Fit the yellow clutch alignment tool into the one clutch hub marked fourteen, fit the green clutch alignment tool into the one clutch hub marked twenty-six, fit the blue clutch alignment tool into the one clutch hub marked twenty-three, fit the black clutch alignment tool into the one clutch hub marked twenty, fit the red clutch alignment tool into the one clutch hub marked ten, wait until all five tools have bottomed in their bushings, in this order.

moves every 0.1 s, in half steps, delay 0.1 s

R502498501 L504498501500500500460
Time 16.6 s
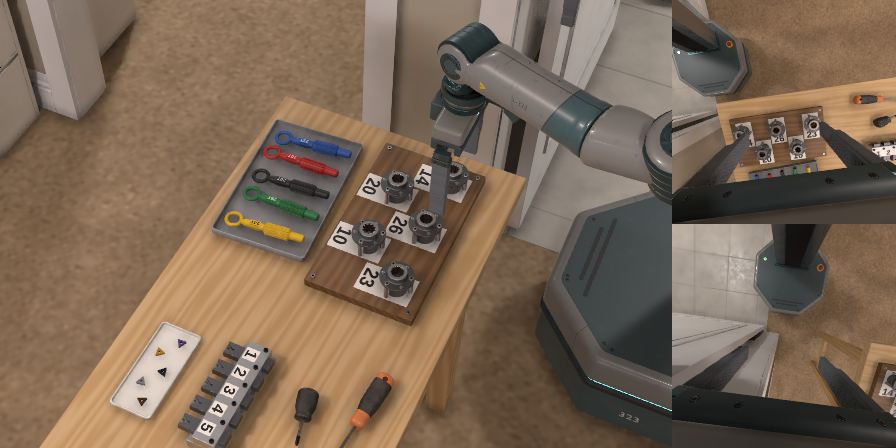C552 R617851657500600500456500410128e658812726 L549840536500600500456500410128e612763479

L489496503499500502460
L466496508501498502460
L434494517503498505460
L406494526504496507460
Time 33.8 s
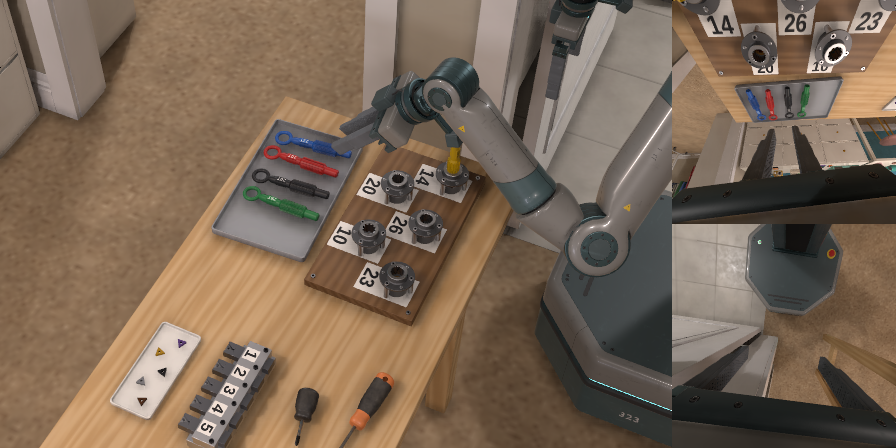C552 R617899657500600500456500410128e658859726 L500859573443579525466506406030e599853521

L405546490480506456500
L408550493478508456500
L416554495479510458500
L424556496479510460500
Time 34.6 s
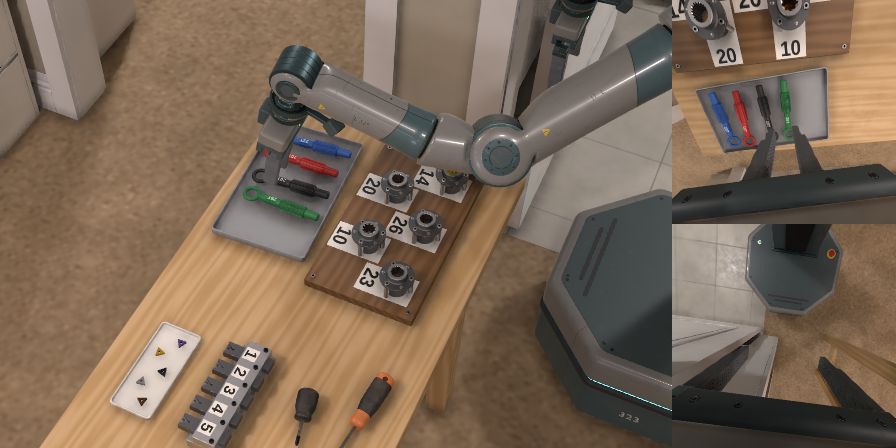C552 R617899657500600500456500410128e658859726 L474878571490599506458502409030e564826546

L487550500
L495534503
L499518502
hold
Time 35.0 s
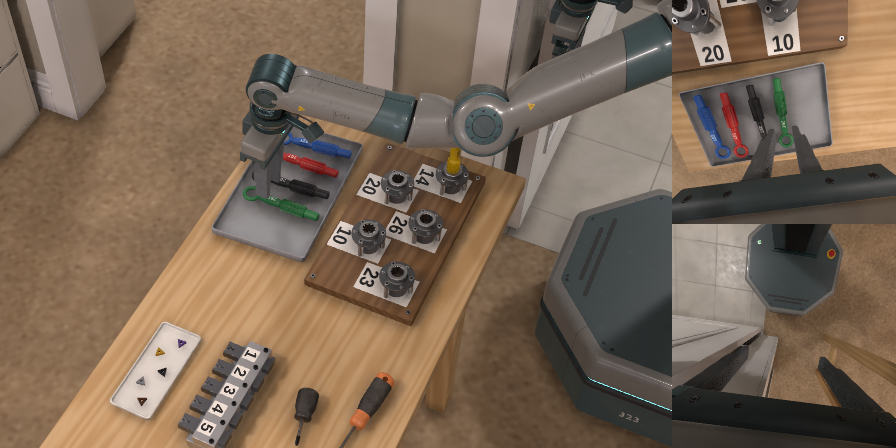C552 R617899657500600500456500410128e658859726 L472884570493600504457500410030e561822553

hold
hold
hold
hold
L502520501
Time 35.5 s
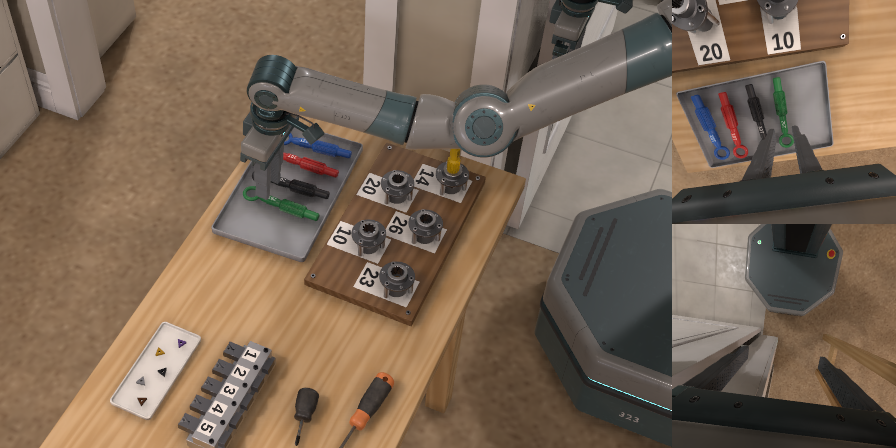C552 R617899657500600500456500410128e658859726 L472884571492600504457500410030e561822553

L500542500
L502554501
L502548501
L502530501
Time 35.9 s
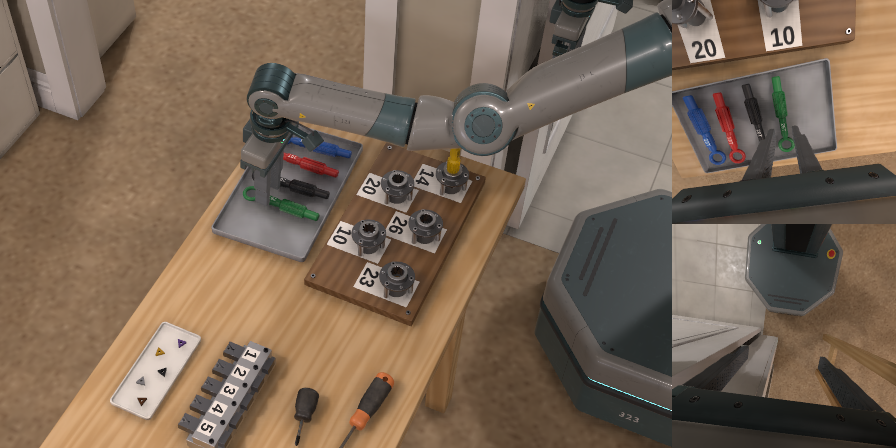C552 R617899657500600500456500410128e658859726 L472891571493600504457500410030e562823555

hold
hold
L504496501499500502470
hold
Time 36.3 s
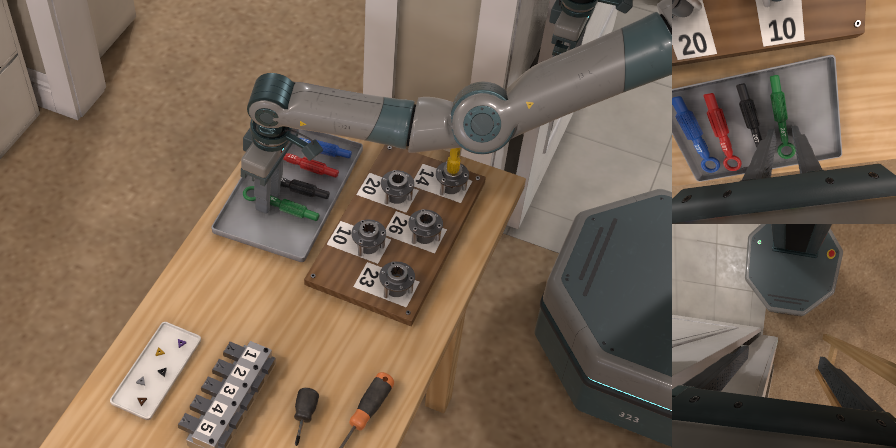C552 R617899657500600500456500410128e658859726 L472894571492600504457500410025e562824555

hold
L504498499500500500500
hold
hold
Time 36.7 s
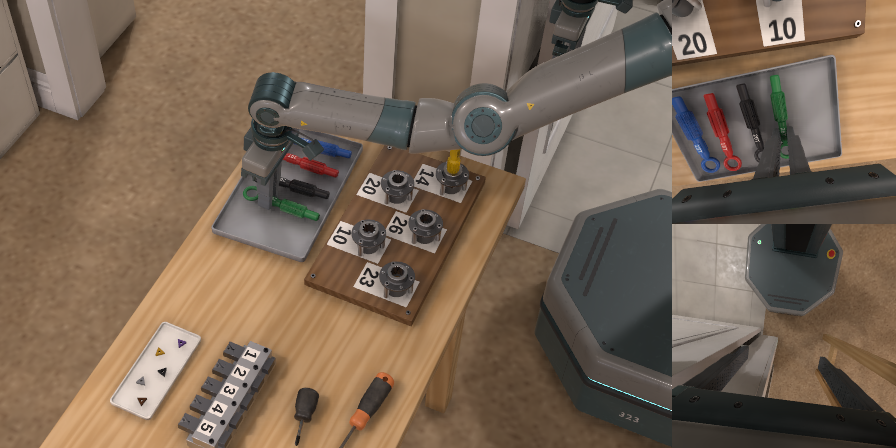C552 R617899657500600500456500410128e658859726 L472894571492600504457500410012e562824555

hold
hold
L506474502503500505500
L508452500505500510500
L514430496509500519500
